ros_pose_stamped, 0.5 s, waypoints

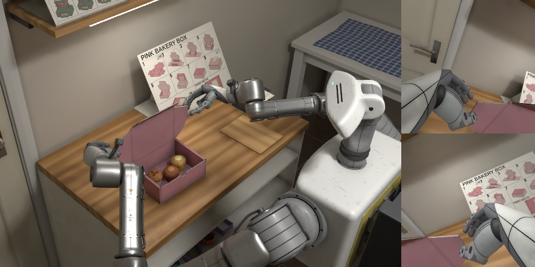R 706 -155 1038, 33 77 -54, 92 -40 0, 27, tips 15 29 134, 26 72 135, 7 72 135, -11 43 71. L 724 185 1039, 24 -80 -55, -96 -29 0, 27, tips 15 -29 134, 26 -73 135, 7 -72 135, -10 -43 71. Base. Camera -237 875 2040, 51 -59 -62, -74 -67 3
right_pose: {position: {x: 0.7059, y: -0.1554, z: 1.0379}, orientation: {x: -0.735, y: -0.482, z: -0.399, w: 0.263}}
right_gripper: {position: 0.0273}
right_thumb: {thumb_x: 0.0150, thumb_y: 0.0287, thumb_z: 0.1337}
right_index: {index_x: 0.0256, index_y: 0.0721, index_z: 0.1352}
right_middle: {middle_x: 0.0069, middle_y: 0.0725, middle_z: 0.1354}
right_ring: {ring_x: -0.0109, ring_y: 0.0432, ring_z: 0.0713}
left_pose: {position: {x: 0.7242, y: 0.1851, z: 1.0388}, orientation: {x: 0.707, y: -0.524, z: 0.381, w: 0.284}}
left_gripper: {position: 0.0272}
left_thumb: {thumb_x: 0.0151, thumb_y: -0.0291, thumb_z: 0.1338}
left_index: {index_x: 0.0257, index_y: -0.0725, index_z: 0.1353}
left_middle: {middle_x: 0.0068, middle_y: -0.0724, middle_z: 0.1351}
left_ring: {ring_x: -0.0103, ring_y: -0.0432, ring_z: 0.0711}
base: {forward: 0.0000, left: 0.0000, turn_left: 0.000}

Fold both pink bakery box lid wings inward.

right_pose: {position: {x: 0.7074, y: -0.1290, z: 1.0346}, orientation: {x: -0.784, y: -0.394, z: -0.429, w: 0.213}}
right_gripper: {position: 0.0147}
right_thumb: {thumb_x: 0.0163, thumb_y: 0.0357, thumb_z: 0.1341}
right_index: {index_x: 0.0254, index_y: 0.0654, index_z: 0.1354}
right_middle: {middle_x: 0.0069, middle_y: 0.0657, middle_z: 0.1351}
right_ring: {ring_x: -0.0109, ring_y: 0.0438, ring_z: 0.0716}
left_pose: {position: {x: 0.7226, y: 0.1588, z: 1.0355}, orientation: {x: 0.763, y: -0.438, z: 0.411, w: 0.238}}
left_gripper: {position: 0.0156}
left_thumb: {thumb_x: 0.0161, thumb_y: -0.0348, thumb_z: 0.1345}
left_index: {index_x: 0.0254, index_y: -0.0652, index_z: 0.1356}
left_middle: {middle_x: 0.0068, middle_y: -0.0669, middle_z: 0.1357}
left_ring: {ring_x: -0.0108, ring_y: -0.0435, ring_z: 0.0706}
base: {forward: 0.0000, left: 0.0001, turn_left: 0.000}
